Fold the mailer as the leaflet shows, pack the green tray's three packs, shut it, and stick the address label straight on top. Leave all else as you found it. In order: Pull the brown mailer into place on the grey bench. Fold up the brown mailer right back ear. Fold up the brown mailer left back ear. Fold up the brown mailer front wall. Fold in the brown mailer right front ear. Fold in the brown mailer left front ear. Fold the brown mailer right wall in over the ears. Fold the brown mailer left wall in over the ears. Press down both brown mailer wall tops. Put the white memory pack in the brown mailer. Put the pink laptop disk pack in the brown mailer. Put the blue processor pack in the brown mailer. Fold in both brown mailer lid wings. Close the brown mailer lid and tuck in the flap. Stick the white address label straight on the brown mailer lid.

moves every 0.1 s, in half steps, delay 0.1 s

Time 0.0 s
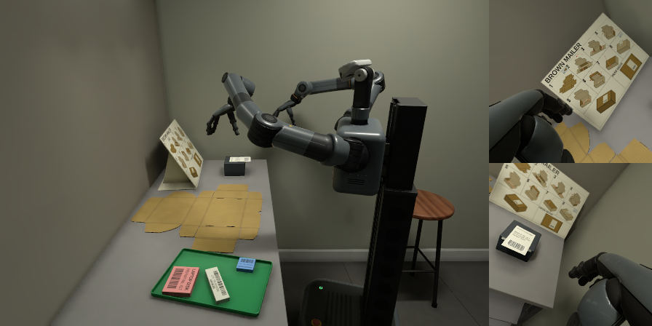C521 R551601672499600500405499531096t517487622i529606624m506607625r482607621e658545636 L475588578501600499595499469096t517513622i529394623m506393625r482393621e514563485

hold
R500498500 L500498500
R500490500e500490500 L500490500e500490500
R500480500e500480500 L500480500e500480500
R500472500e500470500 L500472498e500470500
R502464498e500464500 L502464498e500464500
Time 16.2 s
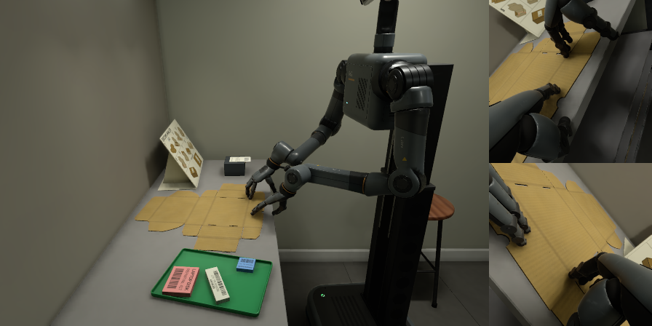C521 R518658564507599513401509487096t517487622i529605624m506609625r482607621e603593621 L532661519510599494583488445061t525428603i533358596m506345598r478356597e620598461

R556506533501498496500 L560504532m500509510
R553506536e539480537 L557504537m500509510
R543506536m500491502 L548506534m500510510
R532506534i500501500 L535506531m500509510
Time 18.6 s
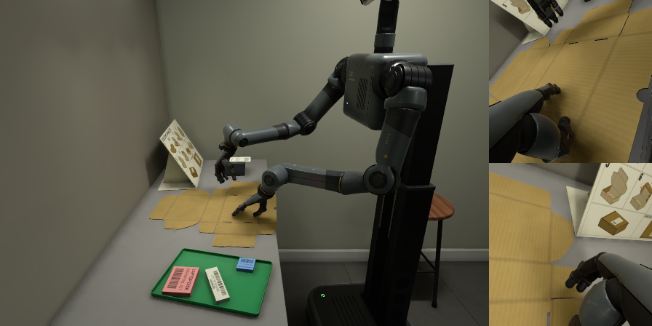C521 R477643574530591473432540561064t517507624i527585625m506592625r484587621e567585600 L511661516510599492579487440060t525428603i533358596m506345599r478356597e602597463

R461500537488556492500t499500500i500501500m500498500 L500508502497500497500m500506507
R469500537488554492500t500498500m500496500 Lm500508509
R474500539486554493500 L504510499497502497500m500508509
R473500547486554493500i500501500 L508512498501502506500m500508509
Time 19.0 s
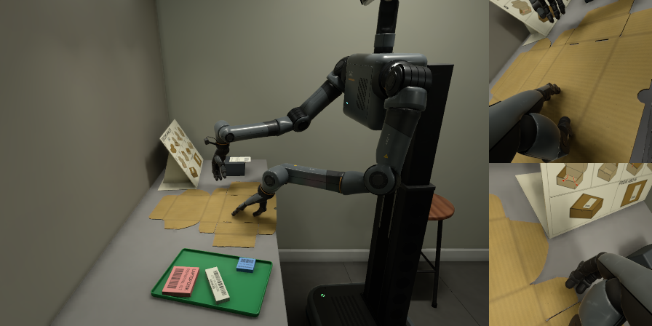C521 R470642581521586453464551578061t517509624i527586625m506588625r484587621e559580596 L511661516509599493579489440059t525428603i533358596m506347601r478356597e602597463

R474504549488550492500 L510514498505500515500m500508508
R482516539493532495500 L512512497506500519500m500505504
R493528522498514498500 L512506497505500523500m500501500
R498540509 L510498498502500526500t500501502m500496495
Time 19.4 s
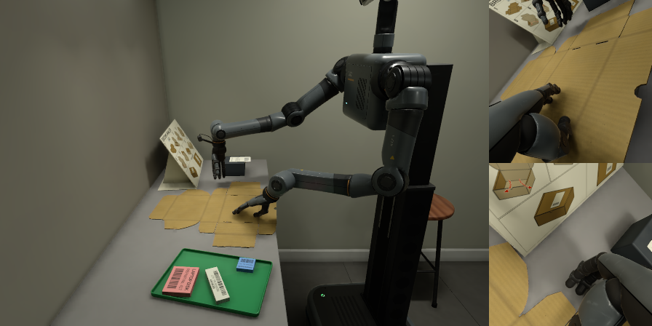C521 R465645589509581442491558581062t517508624i527586625m506587625r484587621e553573595 L511663516496600498580502440056t525428603i533358596m506353607r478356597e608598461

R498542498 L508488500500500527500m500494494
R500528498 L507484503500500529500
L506488501500500527500t500500499m500499499
L504492501500500516500
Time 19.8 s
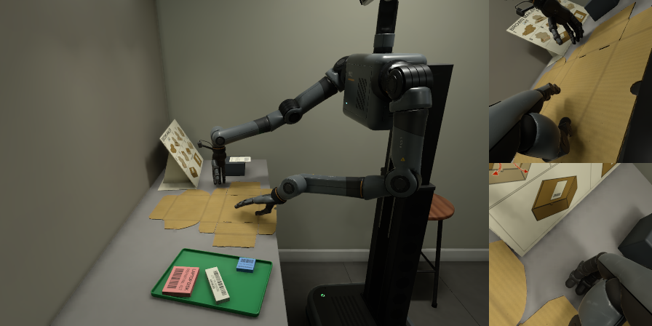C521 R465652589509581443491558581062t517508624i527586625m506587625r484587621e550569592 L512660516475597499578519440060t525429605i533358596m506347601r478356597e618599463

hold
R500500500 L500500500t500499499
hold
hold
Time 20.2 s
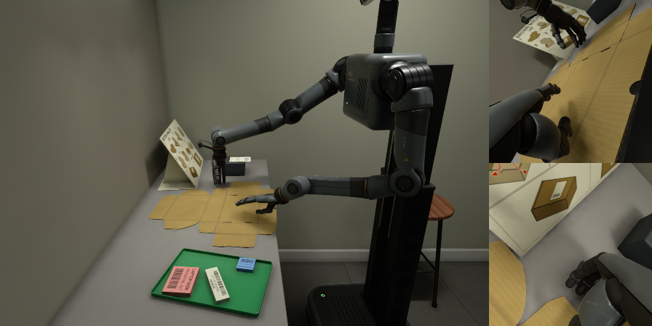C521 R465652589508582443491558581062t517508624i527586625m506587625r484587621e550569592 L512659516471596499577523440059t525428603i533358596m506347601r478356597e622599464

hold
hold
hold
hold
L500500500
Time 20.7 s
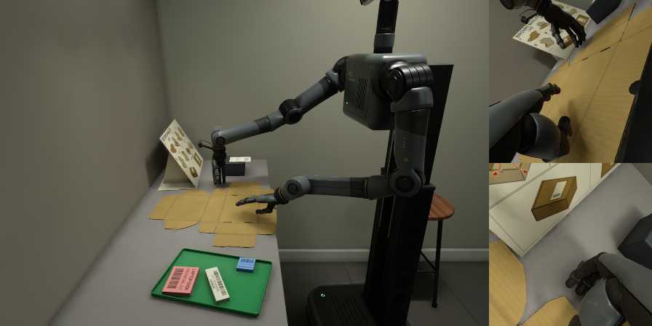C521 R465652589508582443491558581062t517508624i527586625m506587625r484587621e550569592 L512660516471596498577522440059t525428603i533358596m506347601r478356597e622599464

hold
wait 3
R502494500 L500498502499500484500
R502488500 L498498502497500470500
R502484502 L494498501496500464500
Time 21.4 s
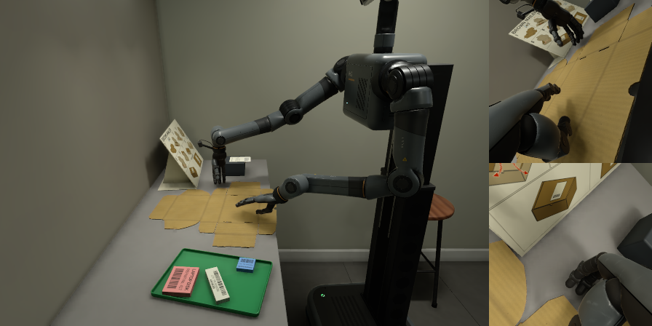C521 R465651589508582443491558581062t517508624i527586625m506587625r484587621e550570592 L513659516478598498578516440059t525428603i533358596m506347601r478356597e620599463

R502484502 L496502501498500462500
R502484502 L498506502499500467500
R504484499500498500500 L498512502499500478500
R502484500 L500520500500500490500
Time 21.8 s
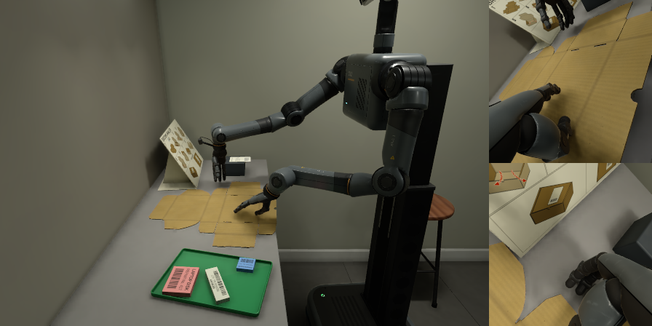C521 R465647590508582443491558581062t517508624i527586625m506587625r484587621e553573594 L513661516503600496580495440059t525428603i533358596m506347601r478356597e608598461

R506486499 L504524499
R521492493500498500500 L523520495500498500500
R536500488 L546516494500496498500t499503504m500501502
R545502490500496500500e550544522 L558512495m500504506
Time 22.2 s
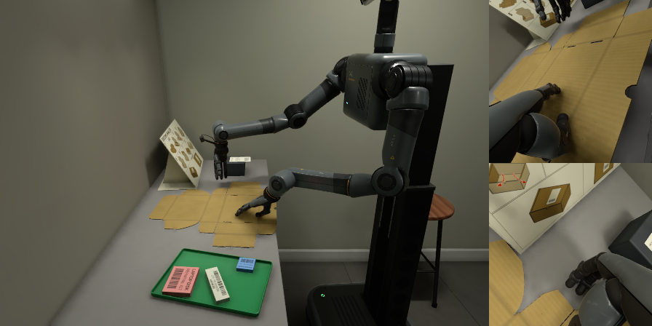C521 R468645589509582443490557581062t517508624i527586625m506587625r484587621e556576596 L515663516504600497580495440057t526424599i533358596m506345598r478356597e608598461

R548498494500496500500 L563512498497496497500t499506507
R547498500500496500500 L562512505497496497500t499508508m500508510
R547500508498496498500 L562512511497496497500t499510509m500506507
R543502517498496498500 L560512520t499512509m500502502
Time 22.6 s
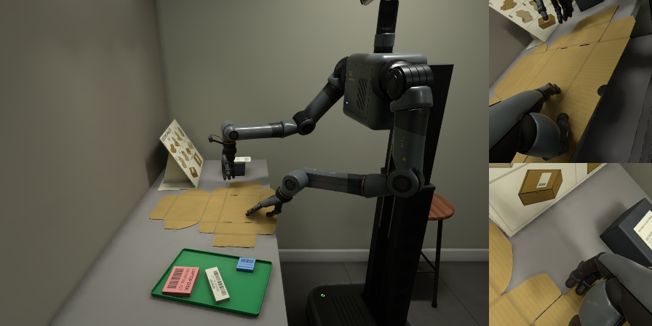C521 R478645588510582444487557581062t517508624i527586625m506587625r484587621e566585600 L526663517503600498582496443057t526425600i533358596m506346600r478356597e619598461

R538502524500496500500 L557514526497498495500
R537500529 L556516531
R535500531500498498500 L555516535t499500503m500495494
R534500532 L551514538t498497501
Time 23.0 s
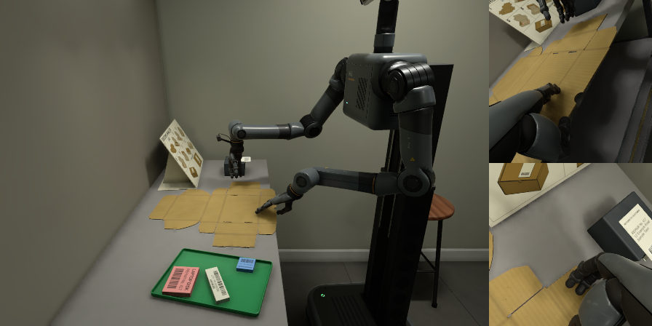C521 R487645593511582444486557581062t517508624i527586625m506587625r484587621e575590604 L537663522503600498584496445064t525432605i533358596m506345599r478356597e628598463

R531500530 L543508538t499495498m500496494
R519502520 L528506525t500498498i500501501m500496494
Li500503504m500496494r500501500
R500500500 Li499504505m500498496r500500499
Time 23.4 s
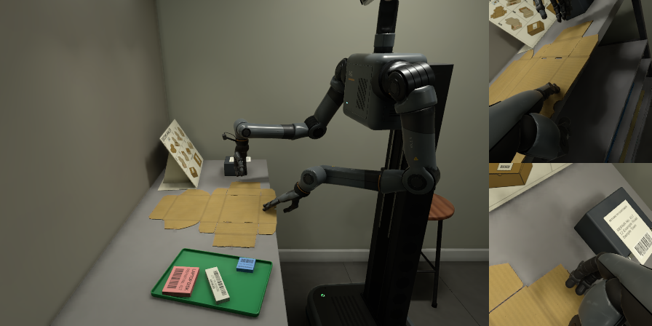C521 R492645598512582443486558580062t517508624i527586625m506587625r484587621e581592607 L544664528504600498584495445063t524428603i533357595m506340592r478354595e634598467

R500500498 L502504500497500497500m500503504r500501501
Li499504505m500504506r500503503
Lr501504506
R498500498 L504502499497502497500m500500501r500503503
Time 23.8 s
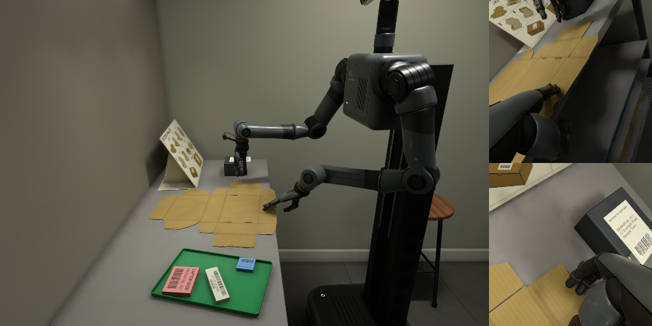C521 R492645598512582443486558580062t517508624i527586625m506587625r484587621e581592607 L543664528504600498584495445061t525428603i533357597m506342596r478356596e634598468

R489500494500498502500 L504482499m500499498r500502503
R479500488499498506500 L499460494m500498497
R470500484500498508500 L474450473497498495500i500500499m500503503r500500499
R466502483502498508500 L448452448494496493500i500498497m500505506r500499498
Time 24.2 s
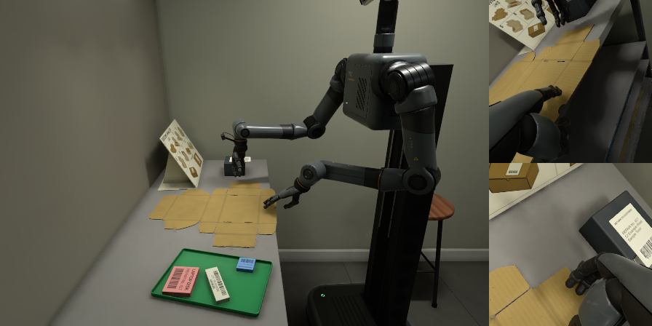C521 R489645597510582443483558580062t517508624i527586625m506587625r484587621e580591606 L543658527505600497583494445060t525428603i533360600m506341594r478357599e634598467

R459502480502498508500 L430464433496496491500i500497497m500505507
R459502480500498508500 L423474427496496491500i500498498
R459502480500498510500 L420480425494496491500i500499499
R461504480500498510500 L420482423494496491500r500499500
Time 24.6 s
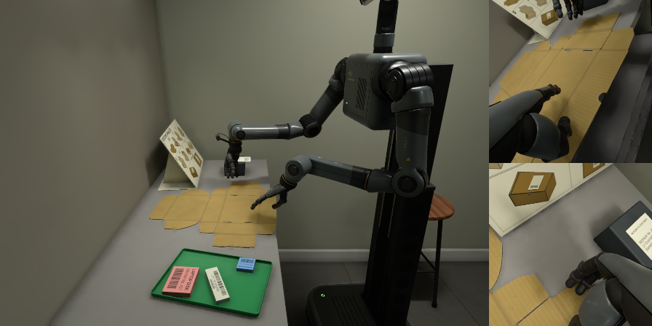C521 R481645593507583444479556580062t517508624i527586625m506587625r484587621e575589604 L528651513512599493584486448059t525428603i533358597m506346601r478356597e623599462

R463506481500498508500 L422486425496496493500m500500499
R464510483499498506500 L422488425497498495500m500499499
R471518488 L418492426497498497500m500500499r500500499
R480524492500500502500 L416498426497498497500m500501500r500499498
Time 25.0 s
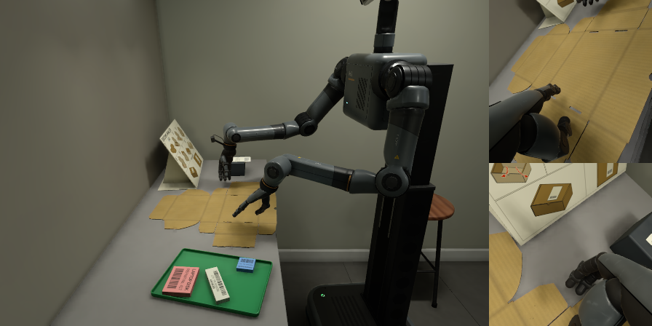C521 R472647589503583444474555580062t517508624i527586625m506587625r484587621e569586601 L511648496517598490584480450060t525428603i533357597m506346600r478355597e607597457

R489528496 L417508430m500501501r500500499
R496526499 L423520437
R500520500 L443534455r500501501
R502516500 L464542475
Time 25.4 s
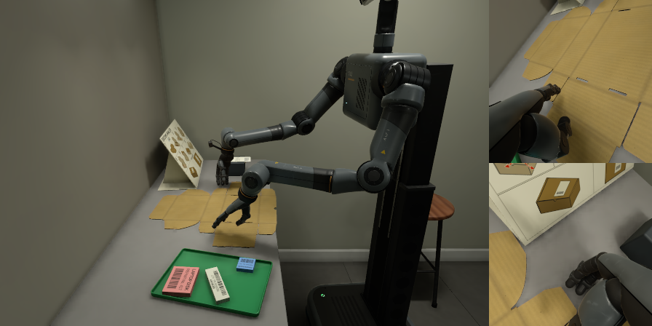C521 R470653588503583444474555580062t517508624i527586625m506587625r484587621e566584599 L494652482519598489584478451059t525428603i533357597m506347601r478356596e592592454

R502514500 L484542491
R500514502 L496534499
L502522500
R502508498
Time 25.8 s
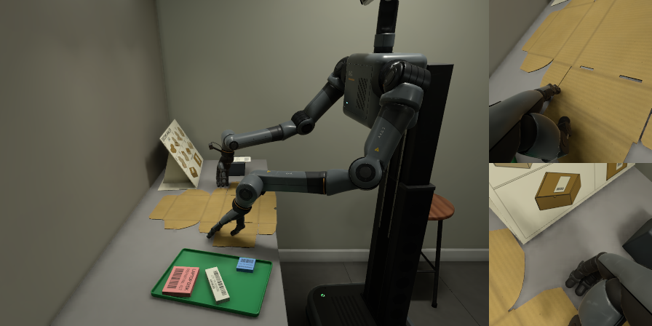C521 R470655588503583444474554580061t517508624i527586625m506585624r484584621e565584598 L491659480519598489584479451059t525428603i533357597m506346601r478356597e587590456

Lm500501501
Rm500502500r500503500 Lm500502502
R504508499 L504504501
R521506495m500503500r500504500 L523502503m500503503
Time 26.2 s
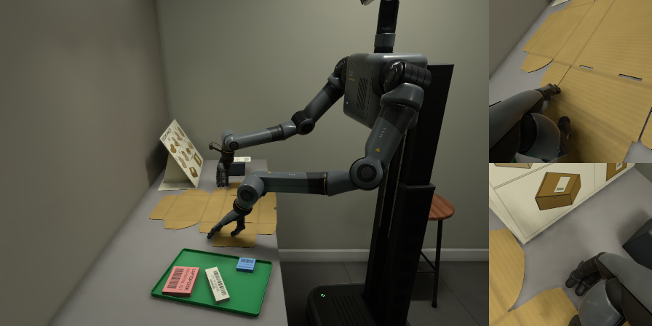C521 R470655588503583445474554580061t517508624i527586625m506585624r484584621e565584598 L491660480518598490585480451060t525428603i533357597m506346600r478356597e587590456

R542504495498498500500 L546502506500498498500m500504504
R554504496e554534521 L561502507500496498500m500505506
R557506498498498498500r500504501 L567502506m500506507
R553506501498496498500m500502501 L565502506499496496500m500506507
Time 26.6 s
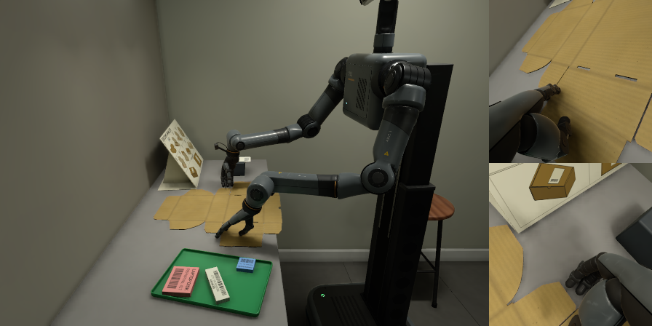C521 R478655587503583445473554580062t517508624i527586625m506586624r484586621e572589600 L500660481517598490586480452059t525428603i533357597m506347601r478356597e595593455

R552506503498494498500 L561504507499496496500m500506507
R550508512 L560504511499496496500m500505505
R547508520500498498500 L559504518m500504504
R547508529500498498500 L557504528499498496500m500503503
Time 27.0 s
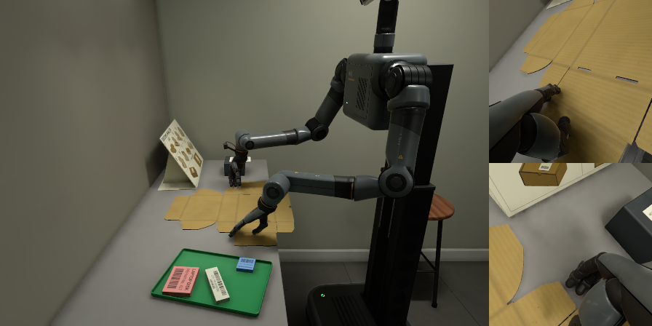C521 R488655589504583445470554579062t517508624i527586625m506586625r484585621e583593603 L512659483517598491587481455058t525428603i533357597m506348603r478356597e608595453

R544508533r500505500 L555506535m500501501
R541508536 L552504540m500501500
R536508535 L545504539m500500499
R526506525 L529504529499500496500
